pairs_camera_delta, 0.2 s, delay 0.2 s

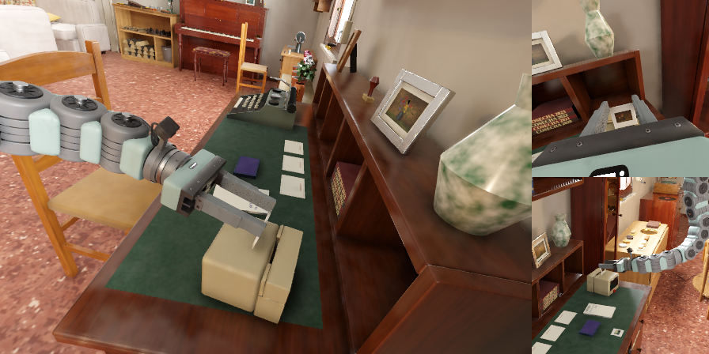R -6 59 400, 89 45 -3, -28 50 -82, 49. Camera 435, 15 -82 -55

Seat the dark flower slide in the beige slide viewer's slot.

position x=+17 y=+9 z=-3 rotation rx=-3.0 ry=+6.1 rz=-10.5 grip=-3
